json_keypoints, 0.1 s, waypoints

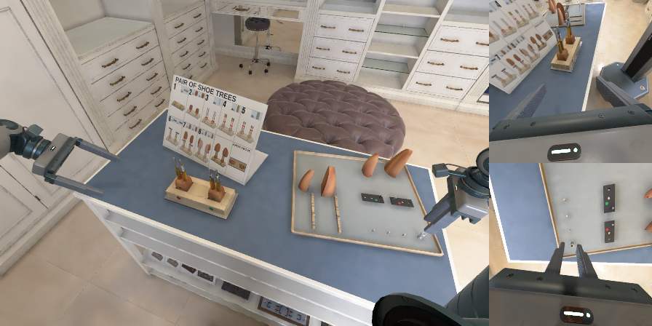R 270 -631 93, 0 1 -100, 69 -73 0, 30. L 720 219 135, -24 -75 -62, -95 30 0, 128. Base. Head -19 46. Camera 130 -28 682, 66 -23 -72, -33 -95 0
{"right": {"points": [269.6, -632.1, 213.1, 253.0, -613.1, 93.2, 287.1, -649.1, 93.0]}, "left": {"points": [748.8, 308.6, 208.9, 649.5, 241.4, 134.8, 790.4, 196.3, 134.5]}, "base": [0.0, 0.0, 0.000], "head": [-0.333, 0.801]}

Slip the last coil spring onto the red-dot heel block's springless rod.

{"right": {"points": [263.6, -644.9, 205.9, 247.1, -626.7, 85.9, 281.1, -662.7, 85.9]}, "left": {"points": [749.2, 309.0, 208.6, 649.8, 241.8, 134.6, 790.8, 196.7, 134.2]}}
